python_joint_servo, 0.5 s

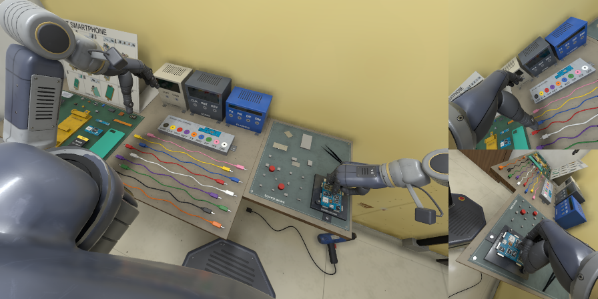R joints 67 85 -104 96 120 -61 -73, 411 -212 46, 0 0 -100, 1 100 0, 0, tips 21 44 81, 18 48 125, 6 44 75, -10 40 66, -23 38 59. L joints 85 69 -45 113 73 -102 12, 390 392 237, 0 0 -100, -100 0 0, 96, tips 15 12 123, 21 -106 124, 4 -106 125, -13 -107 122, -28 -104 102. Torso joints 522. Base. Camera 98 27 569, 52 21 -83, 37 -93 0
right.servo_j([1.163, 1.483, -1.810, 1.675, 2.087, -1.062, -1.267])
right.gripper.move(0.000)
right.move_thumb(0.021, 0.044, 0.081)
right.move_index(0.018, 0.048, 0.125)
right.move_middle(0.006, 0.044, 0.075)
right.move_ring(-0.010, 0.040, 0.066)
right.move_little(-0.023, 0.038, 0.059)
left.servo_j([1.476, 1.201, -0.788, 1.979, 1.282, -1.787, 0.204])
left.gripper.move(0.096)
left.move_thumb(0.015, 0.012, 0.123)
left.move_index(0.021, -0.106, 0.124)
left.move_middle(0.004, -0.106, 0.125)
left.move_ring(-0.013, -0.107, 0.122)
left.move_little(-0.028, -0.104, 0.102)
torso.move(0.522)
base.move(0.000, 0.000, 0.000)

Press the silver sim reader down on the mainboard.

right.servo_j([1.166, 1.488, -1.824, 1.676, 2.092, -1.050, -1.274])
right.move_index(0.017, 0.048, 0.125)
right.move_ring(-0.010, 0.040, 0.067)
left.servo_j([1.474, 1.208, -0.783, 1.977, 1.287, -1.791, 0.207])
torso.move(0.519)
